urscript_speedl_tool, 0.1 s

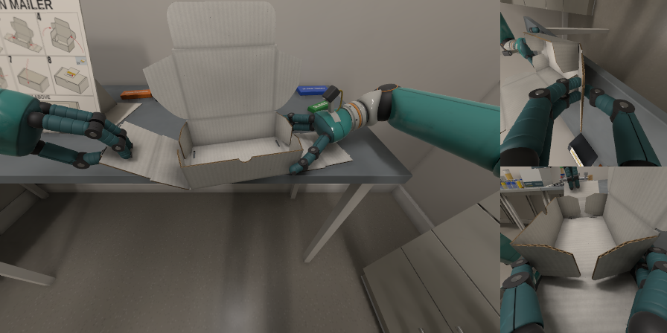R 70 230 301, -93 32 -20, -20 1 98, 126, tips 0 -80 142, 12 85 139, -12 81 143. L -220 181 216, 67 67 32, -67 73 -14, 0, tips 0 6 145, 12 -10 146, -12 -10 146. Base. Head 0 45. Camera 1018, 0 71 71, 100 0 0

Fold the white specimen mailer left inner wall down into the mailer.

speedl(in_tool([0.000, 0.000, 0.000, 0.00, 0.00, 0.00]), a=5) # right
rq_move(0) # right
set_thumb([0.000, 0.025, 0.018]) # right
set_index([0.000, -0.015, 0.007]) # right
set_middle([0.000, -0.010, 0.005]) # right
speedl(in_tool([0.000, -0.068, -0.003, -0.44, 0.01, 0.05]), a=5) # left
rq_move(255) # left
set_thumb([0.000, 0.000, 0.000]) # left
set_index([0.000, 0.000, 0.000]) # left
set_middle([0.000, 0.000, 0.000]) # left
set_base([0.000, 0.000, 0.00])
set_head([0.00, 0.00])
